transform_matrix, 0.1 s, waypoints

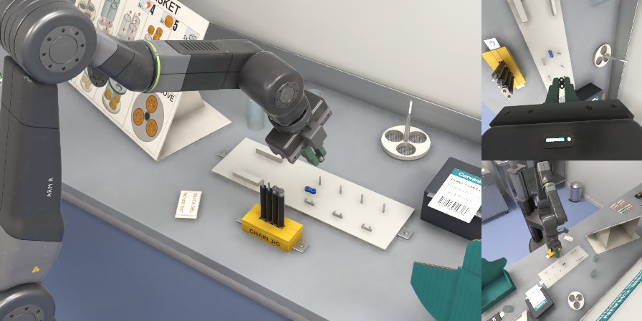R 446 -419 138, 34 -28 -90, 76 -48 44, 10. Camera -609 -530 1062, 73 17 -66, 20 -98 -3
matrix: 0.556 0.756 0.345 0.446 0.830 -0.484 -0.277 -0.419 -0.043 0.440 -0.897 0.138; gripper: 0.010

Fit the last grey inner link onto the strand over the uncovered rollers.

matrix: 0.425 0.842 0.331 0.443 0.896 -0.339 -0.288 -0.419 -0.130 0.419 -0.899 0.144; gripper: 0.000
